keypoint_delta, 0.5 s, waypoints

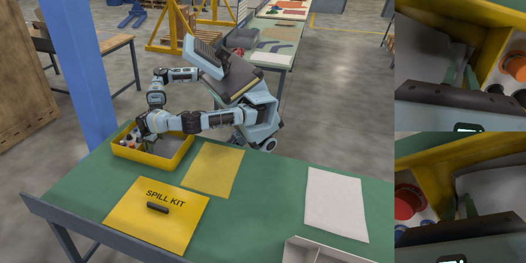R -241 970 1270, 1 100 0, 92 -1 -39, 22. L -291 970 1148, 0 100 0, -92 0 39, 22. Base. Camera 996, -1 59 81, 100 1 0

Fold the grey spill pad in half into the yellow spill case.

R494456502 L494456503 B500500500
